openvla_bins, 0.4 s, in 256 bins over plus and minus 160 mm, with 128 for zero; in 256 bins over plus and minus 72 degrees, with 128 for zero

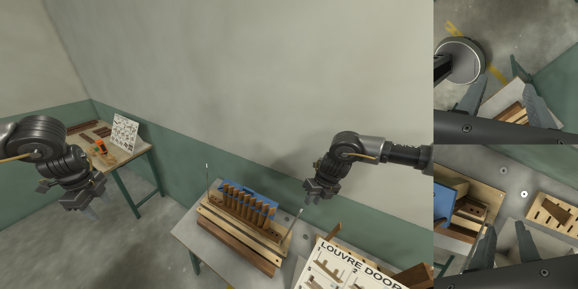R 401 241 610, 0 83 56, 100 -2 3, 28. L -392 214 487, 0 83 56, -2 -56 83, 52. Base. Camera 834, 0 -83 -56

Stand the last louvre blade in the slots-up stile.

205 158 117 128 166 154 65 128 128 128 128 128 128 120 128 128 128
